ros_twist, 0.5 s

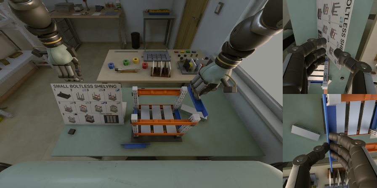R 392 -250 1091, -1 10 -100, -2 100 10, 0, tips 0 -8 143, 23 6 146, 0 6 146, -23 6 146. L 472 298 1119, 1 0 -100, 100 -2 1, 16, tips 0 18 145, 23 -16 146, 0 -16 147, -23 -16 146. Base. Head 0 52. Camera 130 -1 1418, 62 0 -79, 0 -100 0

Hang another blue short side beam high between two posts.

right_twist: {linear: {x: -0.007, y: 0.001, z: -0.021}, angular: {x: 0.09, y: -0.02, z: 0.00}}
right_gripper: {position: 0.001}
right_thumb: {thumb_x: 0.000, thumb_y: 0.000, thumb_z: 0.000}
right_index: {index_x: 0.000, index_y: 0.000, index_z: 0.000}
right_middle: {middle_x: 0.000, middle_y: 0.000, middle_z: 0.000}
right_ring: {ring_x: 0.000, ring_y: 0.000, ring_z: 0.000}
left_twist: {linear: {x: 0.000, y: -0.001, z: 0.000}, angular: {x: 0.00, y: 0.00, z: 0.00}}
left_gripper: {position: 0.016}
left_thumb: {thumb_x: 0.000, thumb_y: 0.000, thumb_z: 0.000}
left_index: {index_x: 0.000, index_y: 0.000, index_z: 0.000}
left_middle: {middle_x: 0.000, middle_y: 0.000, middle_z: 0.000}
left_ring: {ring_x: 0.000, ring_y: 0.000, ring_z: 0.000}
cmd_vel: {linear: {x: 0.000, y: 0.000}, angular: {z: 0.000}}
head: {pan: 0.00, tilt: 0.00}
